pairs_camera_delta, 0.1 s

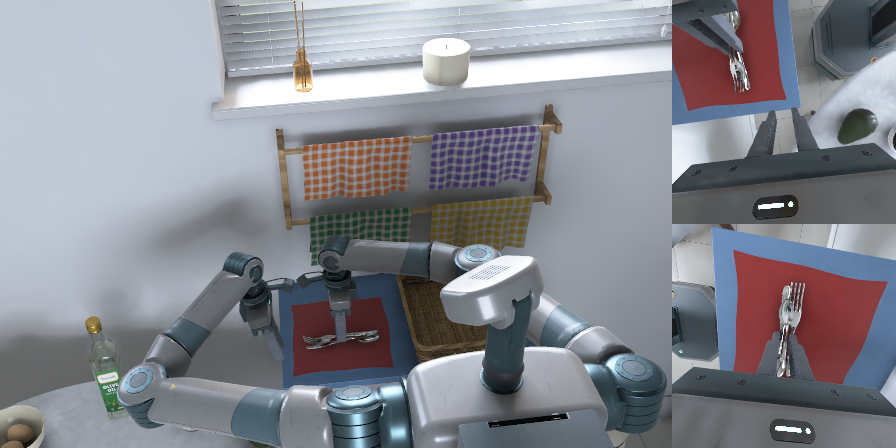R 13 280 1895, 5 81 58, -10 -58 81, 17. L -138 300 1778, 25 77 58, 10 58 -81, 29. Base. Camera 1364, -5 -81 -58

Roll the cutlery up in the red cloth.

R: position x=+1 y=-13 z=-11 rotation rx=+0.1 ry=-0.2 rz=+0.3 grip=+4 | L: position x=+7 y=+1 z=+3 rotation rx=-0.2 ry=-0.8 rz=+1.1 | base forward=+0 left=+0 turn_left=+0.0
